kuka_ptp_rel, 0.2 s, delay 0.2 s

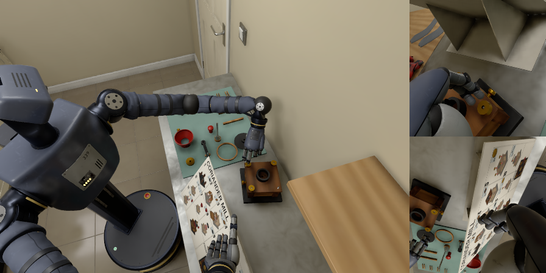R joints 89 14 -61 49 -72 97 -62, 624 7 374, -24 94 -24, 1 -24 -97, 96, tips 15 -12 123, 21 106 124, 4 106 125, -13 107 122, -28 104 102. L joints 50 45 -23 62 85 -101 -80, 566 385 154, 0 0 -100, -11 99 0, 53, tips 15 -13 124, 24 -81 125, 6 -80 125, -10 -40 66, -22 -40 59. Torso joints 761. Base. Camera 660 -136 1019, -29 50 -82, 91 41 -7

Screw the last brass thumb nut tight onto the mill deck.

R: PTP_REL {A1 0.00, A2 0.01, A3 0.00, A4 0.17, A5 -0.01, A6 -0.04, A7 0.14}
L: PTP_REL {A1 -11.69, A2 6.62, A3 7.56, A4 8.52, A5 1.00, A6 8.18, A7 12.43}
L: GRIP(52.9)
